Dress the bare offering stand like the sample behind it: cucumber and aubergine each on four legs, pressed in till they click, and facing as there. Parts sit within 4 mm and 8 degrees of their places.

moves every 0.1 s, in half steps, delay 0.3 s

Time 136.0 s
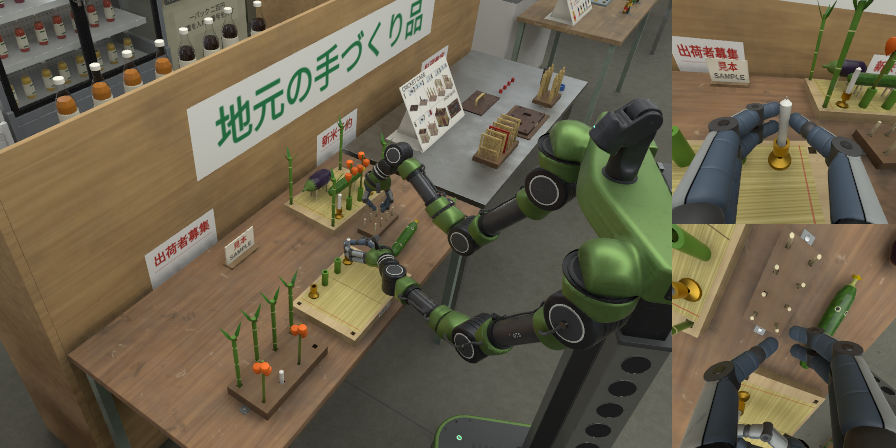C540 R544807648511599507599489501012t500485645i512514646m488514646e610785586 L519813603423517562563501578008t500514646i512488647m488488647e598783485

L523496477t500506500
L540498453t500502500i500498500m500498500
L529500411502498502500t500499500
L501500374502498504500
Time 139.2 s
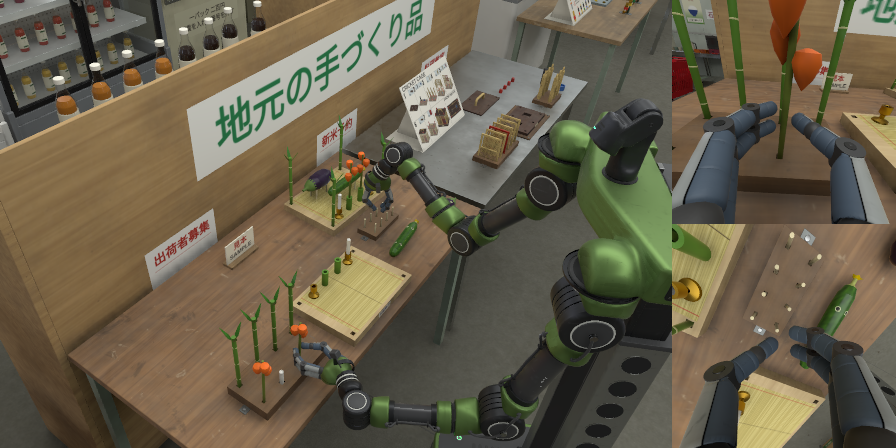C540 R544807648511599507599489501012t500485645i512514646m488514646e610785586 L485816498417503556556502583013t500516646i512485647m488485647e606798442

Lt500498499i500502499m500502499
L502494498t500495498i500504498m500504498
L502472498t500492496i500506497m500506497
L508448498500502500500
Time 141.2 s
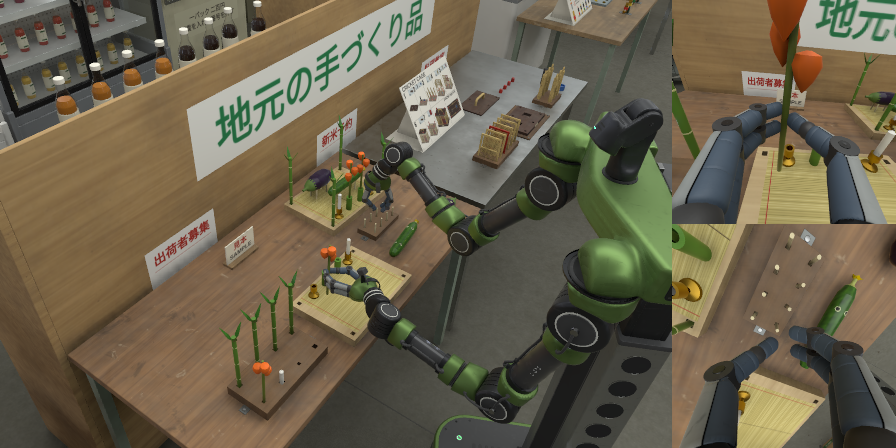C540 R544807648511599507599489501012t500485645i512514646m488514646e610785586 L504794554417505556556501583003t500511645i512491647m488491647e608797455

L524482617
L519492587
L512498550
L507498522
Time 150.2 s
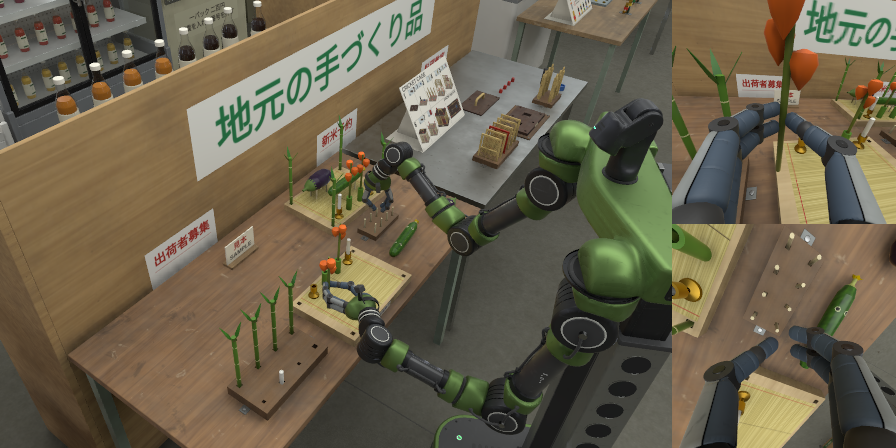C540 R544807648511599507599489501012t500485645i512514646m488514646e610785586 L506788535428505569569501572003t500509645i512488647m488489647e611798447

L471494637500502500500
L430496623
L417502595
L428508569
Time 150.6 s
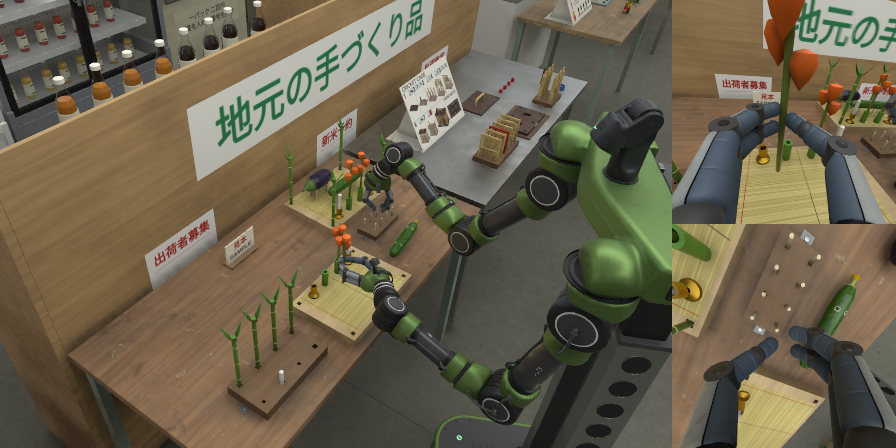C540 R544807648511599507599489501012t500485645i512514646m488514646e610785586 L514787559428505569569500573003t500509645i512488647m488489647e610798453

L457508538
hold
L496498500
hold
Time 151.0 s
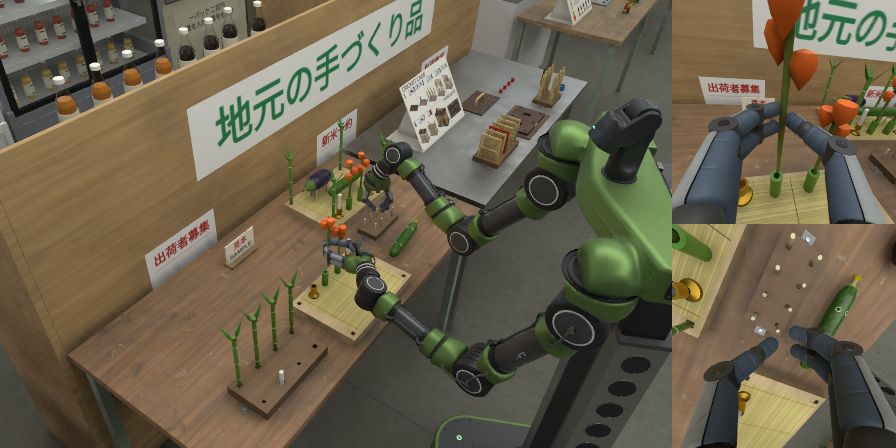C540 R544807648511599507599489501012t500485645i512514646m488514646e610785586 L502788576428505569569500572003t500509645i512488647m488489647e597791466

hold
hold
hold
L504518498
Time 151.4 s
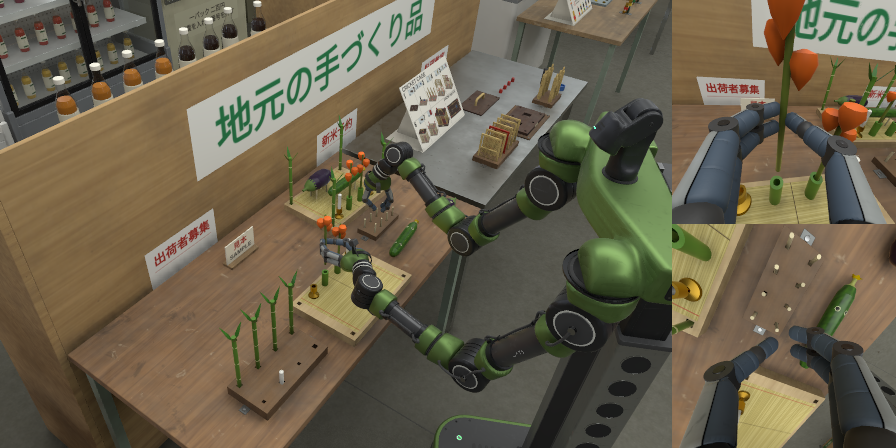C540 R544807648511599507599489501012t500485645i512514646m488514646e610785586 L501788577428505569569500572003t500509645i512488647m488489647e594789468

L506534498500500502500
L506544498t500494498m500507498
L504538498
L502534498
L502536498
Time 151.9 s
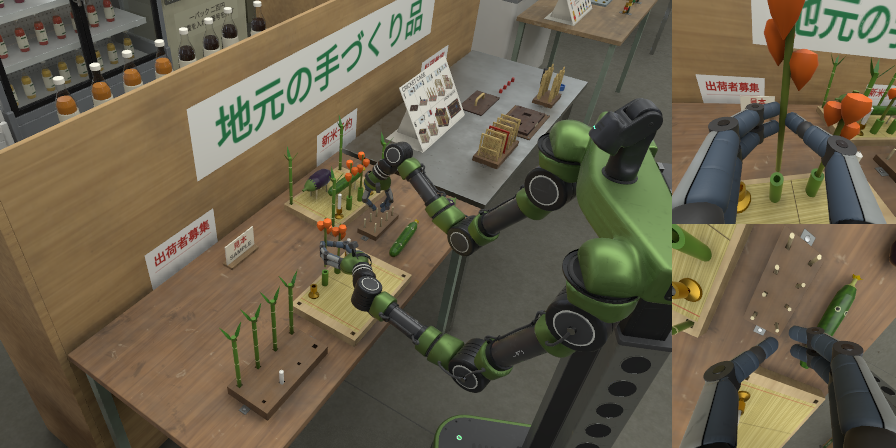C540 R544807648511599507599489501012t500485645i512514646m488514646e610785586 L501792577428505569569500572003t500509645i512488647m488489647e594789468

L502544498
L502552498
L502552498
L502546498
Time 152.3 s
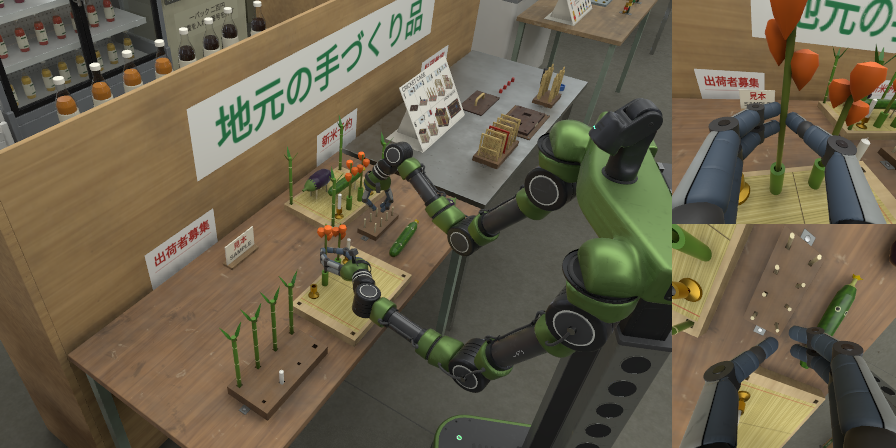C540 R544807648511599507599489501012t500485645i512514646m488514646e610785586 L501798577428505569569500572003t500510646i512489647m488489647e594789468

L502530496
hold
hold
L502498498
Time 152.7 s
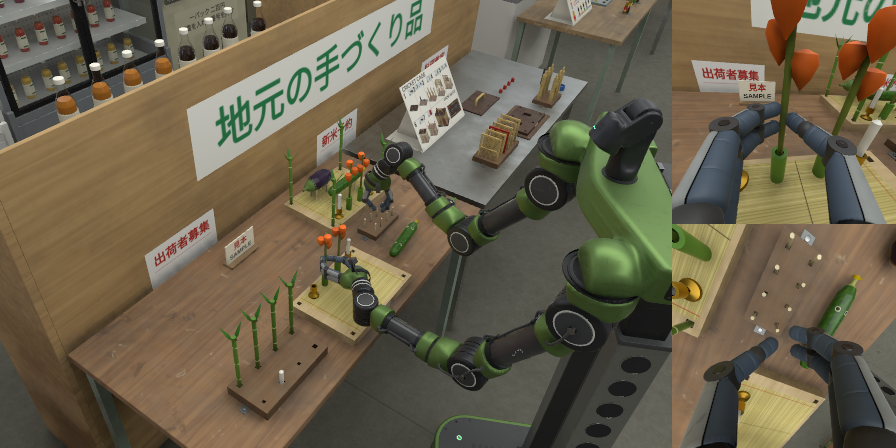C540 R544807648511599507599489501012t500485645i512514646m488514646e610785586 L501807577428505569569500572003t500510646i512489647m488489647e593788469

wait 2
L502498498t500497499i500503499m500503499
L502500498t500501500i500501500m500501500
Lt500502500i500498500m500498500
Lt500502500i500497500m500497500
Lt500503500i500495500m500496500
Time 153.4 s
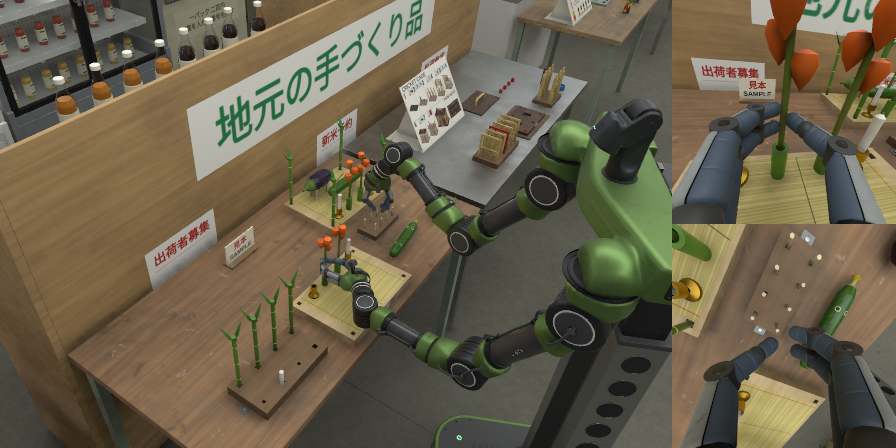C540 R544807648511599507599489501012t500485645i512514646m488514646e610785586 L501808577428505569569500572004t500510646i512489647m488489647e593788469

L506498494t500508500i500493500m500493500
L523498477i500496500m500495500
L540498453t500503500i500499500m500499500
L541504412498502500500t500504499i500497500m500497500
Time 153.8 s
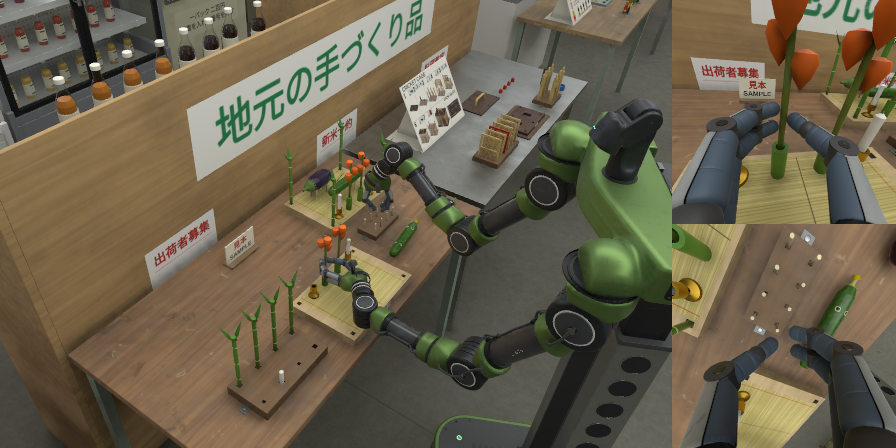C540 R544807648511599507599489501012t500485645i512514646m488514646e610785586 L501808577428505569569500572009t500513646i512486647m488487647e593788469

L526510379498504500500
L497518354498506498500
L474522343498508498500t500501500
L458526339498508496500
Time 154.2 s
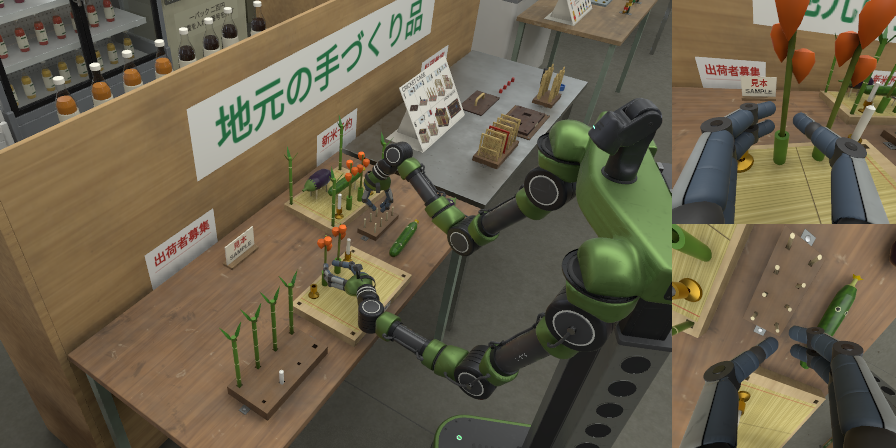C540 R544807648511599507599489501012t500485645i512514646m488514646e610785586 L506809570428505569570501572019t500519646i512482647m488482647e599792464

L454526338498508496500
L452526338498508496500
L452526338498508498500
L452526338498508498500
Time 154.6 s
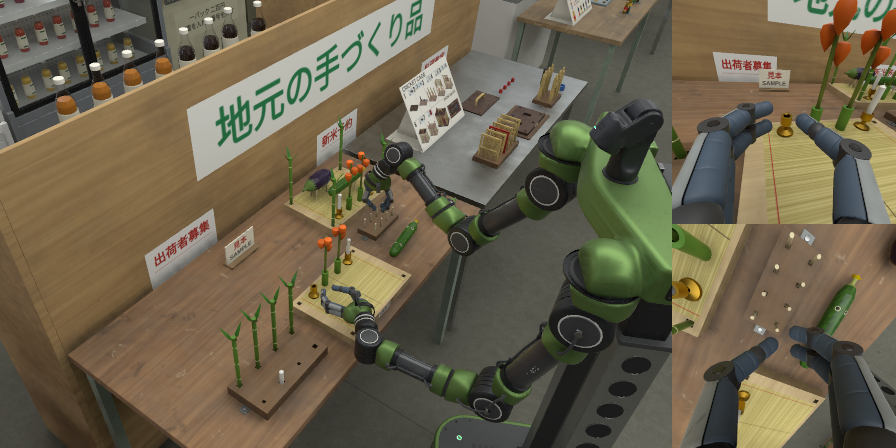C540 R544807648511599507599489501012t500485645i512514646m488514646e610785586 L503812545431508572573501569025t500522645i512480647m488480647e604796452

L452526338498508498500
L452526338498508496500
L452526340498508496500
L452526340496508496500
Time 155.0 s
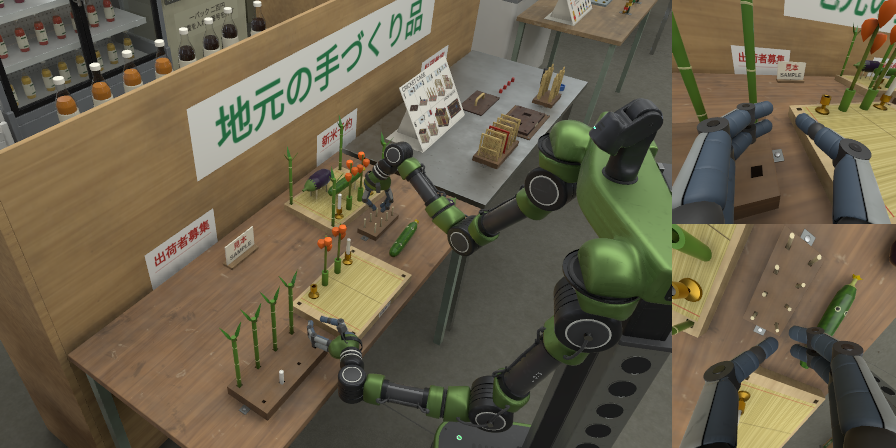C540 R544807648511599507599489501012t500485645i512514646m488514646e610785586 L495817519435510576576500565025t500522646i512480647m488480647e601796445

L453524350
L448520386498506498500
L446514434498504498500
L448506490
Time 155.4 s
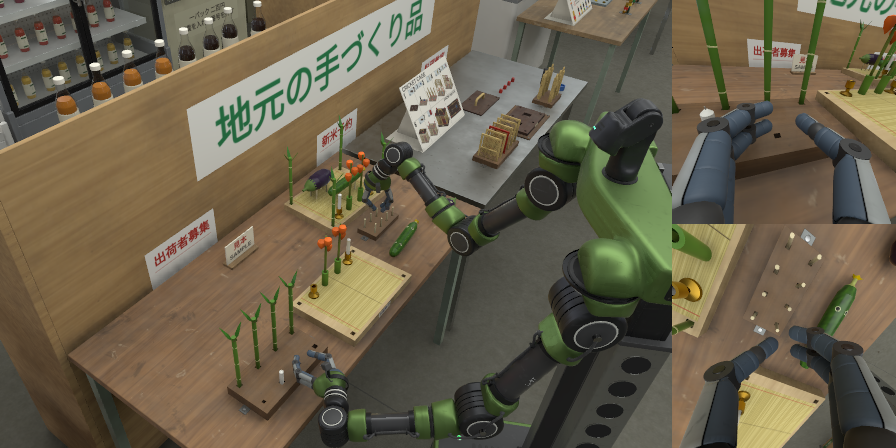C540 R544807648511599507599489501012t500485645i512514646m488514646e610785586 L487822492439512579579500561025t500522646i512480647m488480647e590792438

L455502526
L471498533
hold
hold
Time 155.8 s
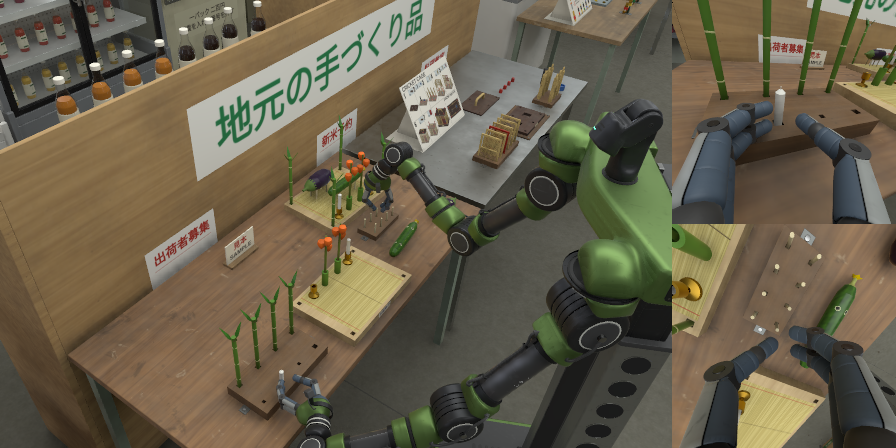C540 R544807648511599507599489501012t500485645i512514646m488514646e610785586 L477825478442513580581500559025t500522646i512480647m488480647e575784432

hold
hold
hold
Lt500495500i500506500m500506500
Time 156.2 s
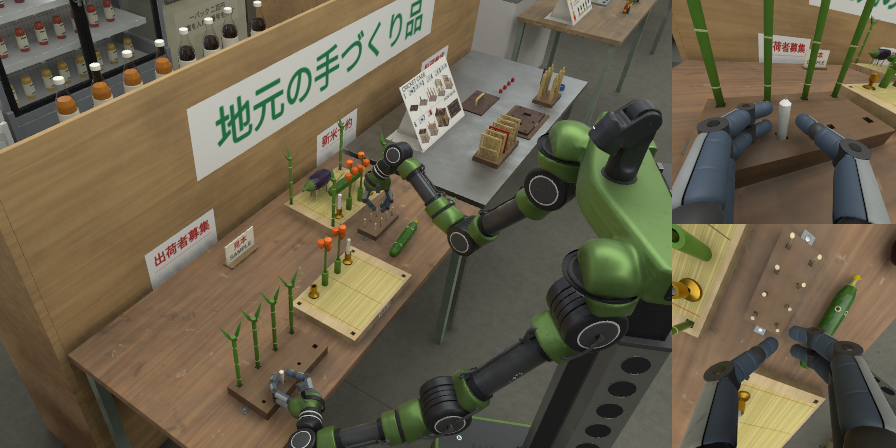C540 R544807648511599507599489501012t500485645i512514646m488514646e610785586 L473825482442514580581500559025t500522646i512480647m488480647e570780434

L502496498498502500500
Lt500495500m500506500
Lt500495500i500506500m500506500
Lt500495500i500506500m500506500
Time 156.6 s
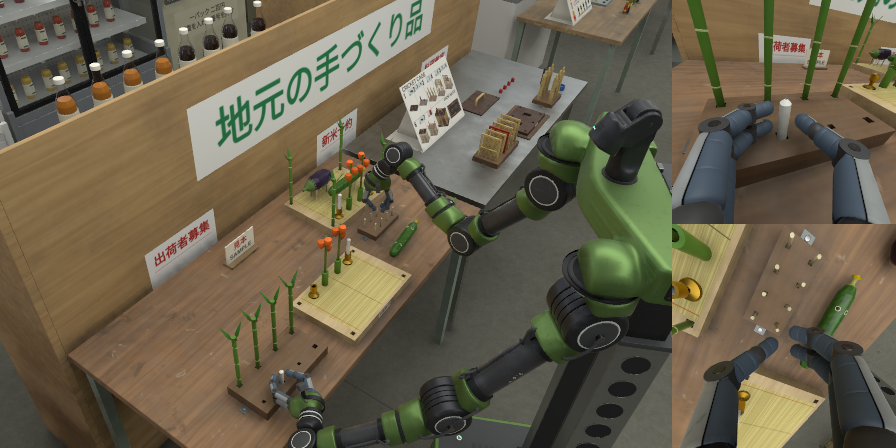C540 R544807648511599507599489501012t500485645i512514646m488514646e610785586 L473825482442514580581500559020t500520646i512482647m488482647e570780434

Lt500495500i500506500m500506500
Lt500499500i500503500m500502500
L502494498t500496498i500503498m500504498
L502470498t500493497i500505497m500506497
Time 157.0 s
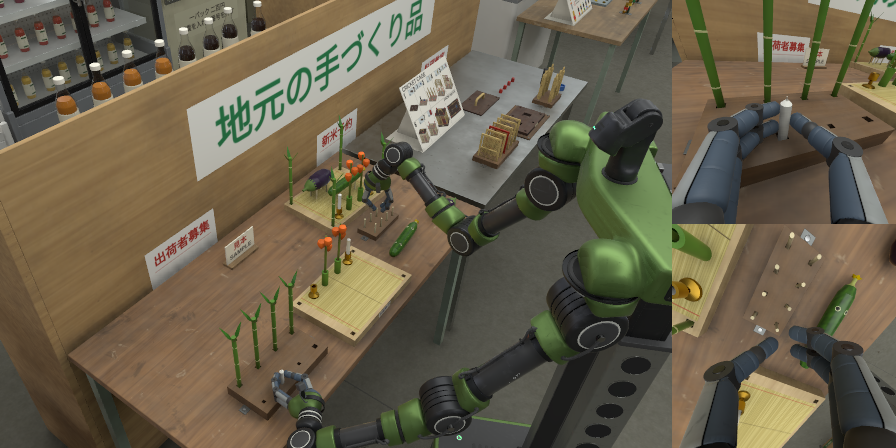C540 R544807648511599507599489501012t500485645i512514646m488514646e610785586 L473825482442515580581500558009t500514646i512488647m488488648e569780434

L504442506
L515424537t500493497i500506498m500506497
L527424579
L540440619i500505498m500508497
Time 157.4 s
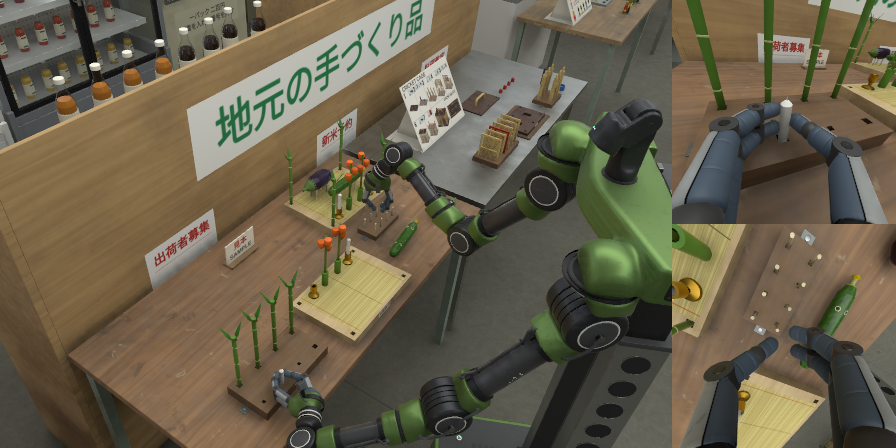C540 R544807648511599507599489501012t500485645i512514646m488514646e610785586 L473823482442515580581500558008t500514646i512489647m488489647e570780434

L547456642m500507498
L552468652
L552472656
L552474656
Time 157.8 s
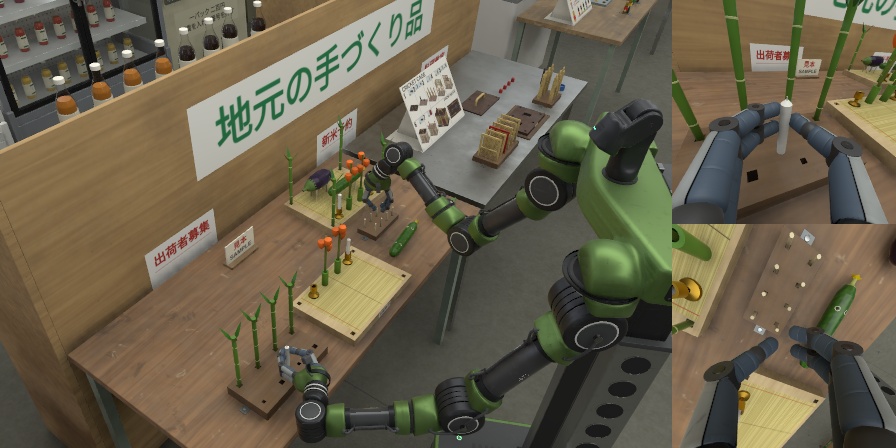C540 R544807648511599507599489501012t500485645i512514646m488514646e610785586 L477811495442515580581500558007t500513645i512489647m488489647e579787438

L552474656
L552474656
L550474656
L544474655
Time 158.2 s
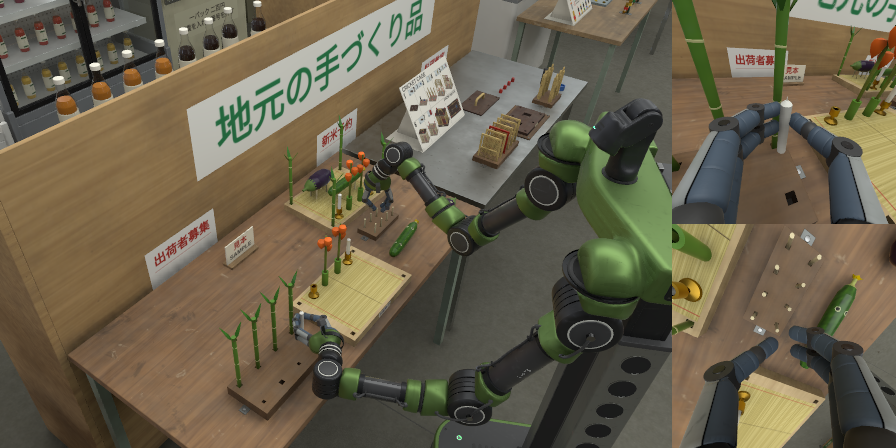C540 R544807648511599507599489501012t500485645i512514646m488514646e610785586 L486807522442515580581500558007t500513645i512489647m488489647e588791447

L531476649
L508488624
L487500593502500500500
L482506551
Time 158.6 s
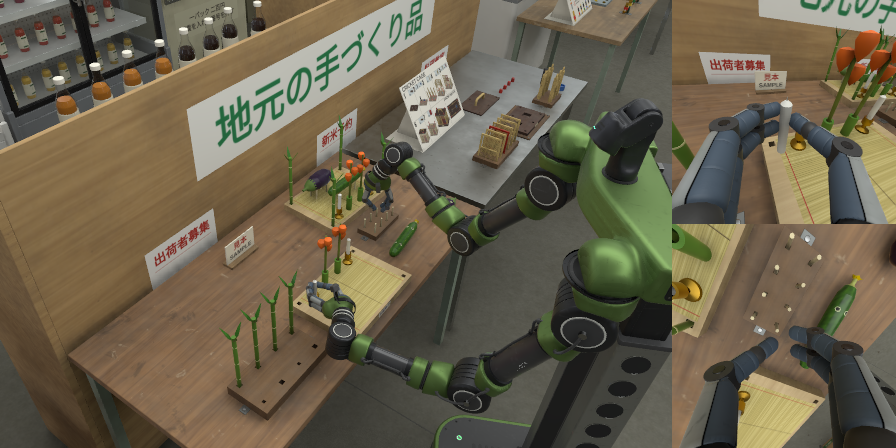C540 R544807648511599507599489501012t500485645i512514646m488514646e610785586 L494803548442515580581500558007t500513645i512489647m488489647e590791455

hold
hold
hold
hold
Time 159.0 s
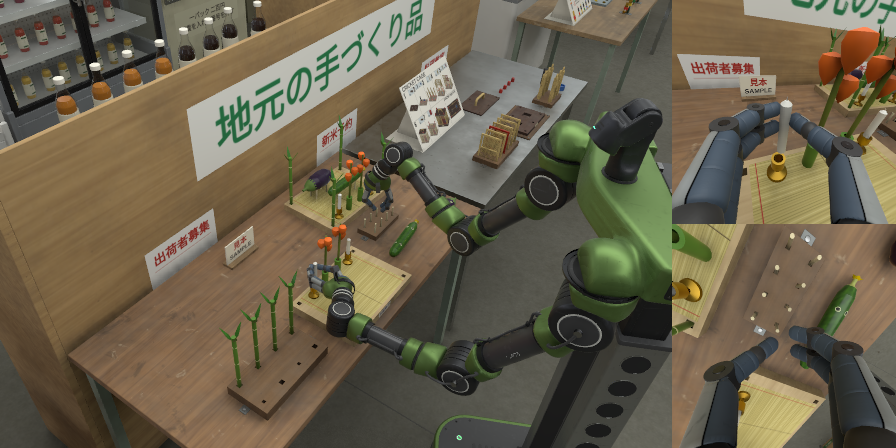C540 R544807648511599507599489501012t500485645i512514646m488514646e610785586 L492803564442514580581500559007t500513645i512489647m488489647e585786464

L502498498
L500504498
L498516496498500502500
L498524496
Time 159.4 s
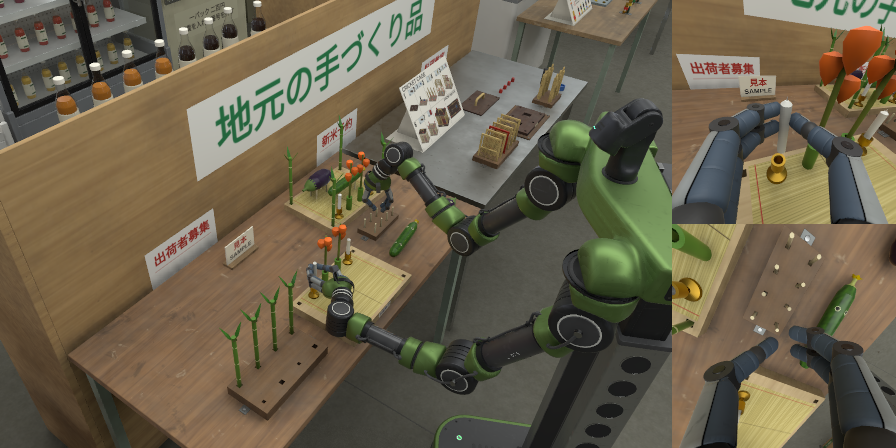C540 R544807648511599507599489501012t500485645i512514646m488514646e610785586 L492803564442514580581500558007t500513645i512489647m488489647e585786465

L500530496
L502532498
L502538498
L502532498
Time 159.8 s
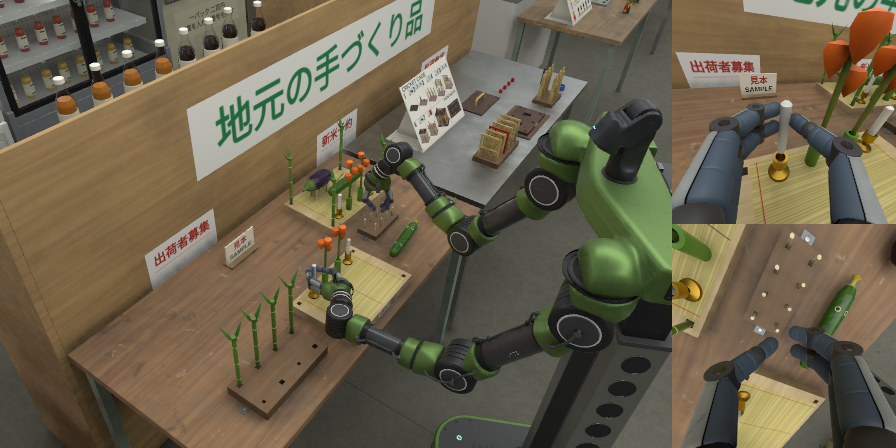C540 R544807648511599507599489501012t500485645i512514646m488514646e610785586 L492806564442514580581501558007t500513645i512489647m488489647e584785465

L502520498
hold
hold
hold
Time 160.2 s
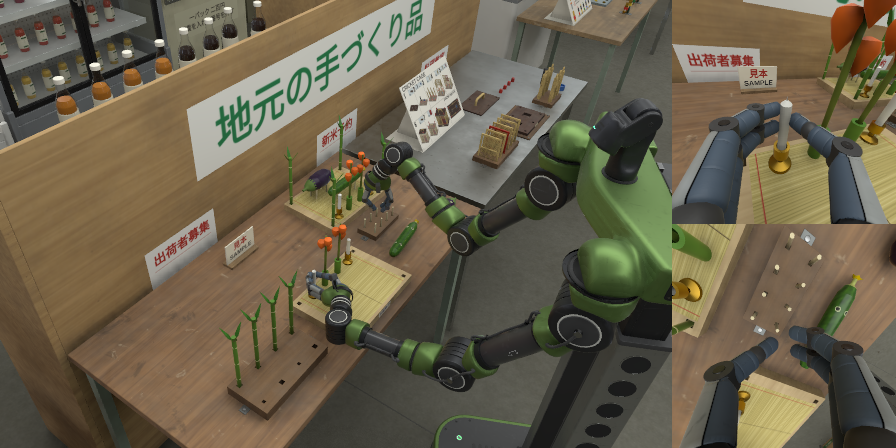C540 R544807648511599507599489501012t500485645i512514646m488514646e610785586 L492812564442514580581501558007t500513645i512489647m488489647e583785466

L502500498t500495499i500504499m500505498
Lt500498499i500501499m500502499
Lt500501500i500499500m500499500
Lt500502500i500498500m500498500
Lt500503500i500497500m500497500
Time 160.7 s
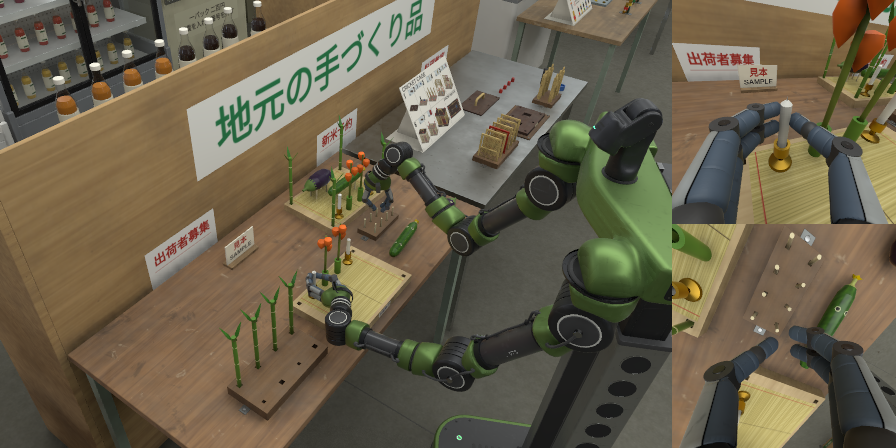C540 R544807648511599507599489501012t500485645i512514646m488514646e610785586 L492813564442514580581501558008t500514645i512489647m488489647e583784466

L506498494t500504500i500496500m500496500
L517498477t500506500i500493500m500492500
L532498453t500502500i500496500m500495500
L543494420502498500500t500502500i500496500m500496499
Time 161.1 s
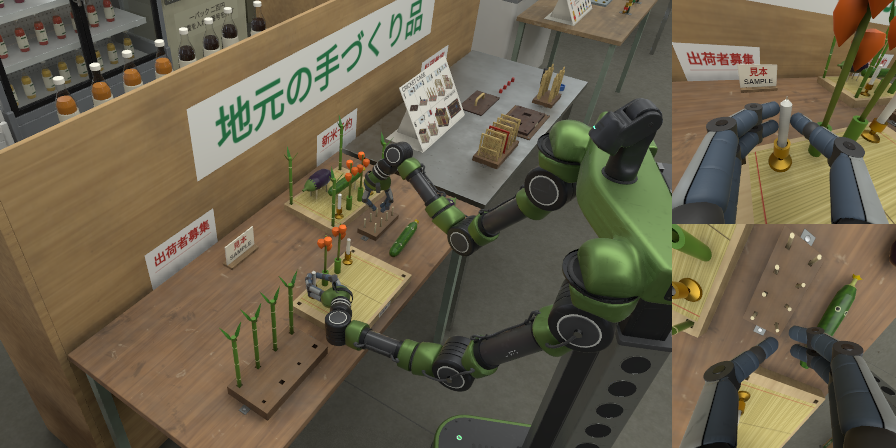C540 R544807648511599507599489501012t500485645i512514646m488514646e610785586 L492813564442514580581501558013t500516645i512486647m488487647e583784466

L544488394502494502500t500501500
L514476377504486504500
L479466373506478506500
L447456374508472506500
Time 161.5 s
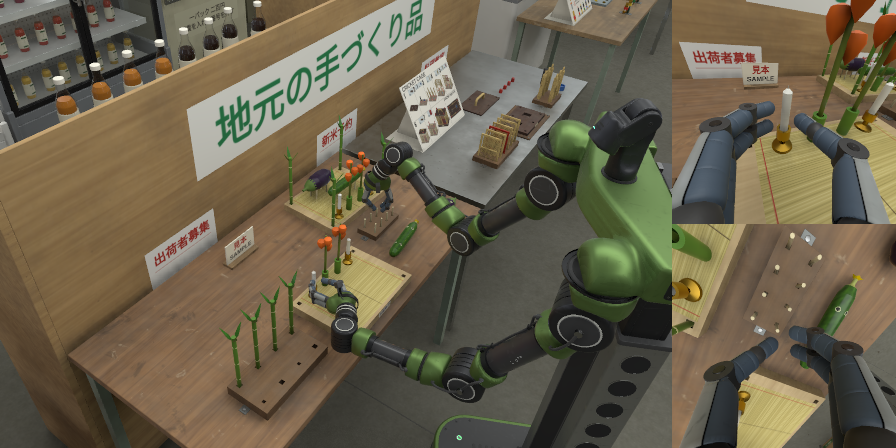C540 R544807648511599507599489501012t500485645i512514646m488514646e610785586 L497812555442514580581501559022t500520646i512481647m488481647e589789461

L436456378510470506500
L432460398508472506500
L435466422506476506500
L439476466
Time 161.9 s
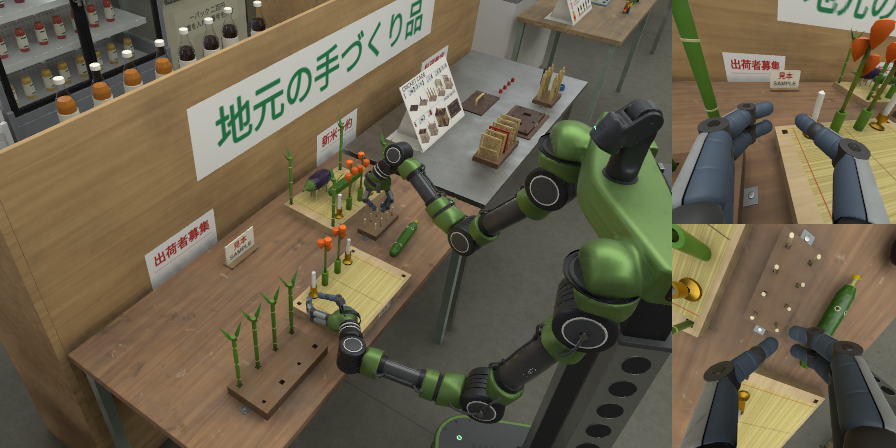C540 R544807648511599507599489501012t500485645i512514646m488514646e610785586 L493807534432510572573501568024t500521646i512480647m488480646e598795451

L446486500
L465494515
hold
hold
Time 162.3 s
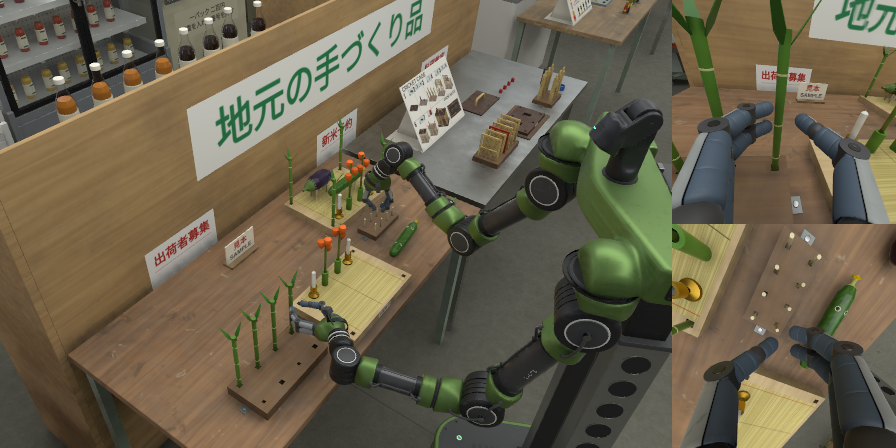C540 R544807648511599507599489501012t500485645i512514646m488514646e610785586 L481802523423506564564500577024t500521646i512480647m488480646e597795448

hold
hold
hold
L502498498502498502500t500495500i500506500m500505500
